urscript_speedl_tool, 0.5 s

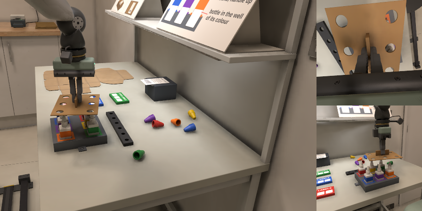R -231 318 780, 0 100 -1, -99 0 -16, 5. Base. Camera 465, 2 39 92, 100 -5 0

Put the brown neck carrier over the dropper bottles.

speedl(in_tool([-0.073, 0.020, 0.021, 0.00, 0.01, -0.42]), a=5)
rq_move(255)
set_base([0.000, 0.000, 0.000])
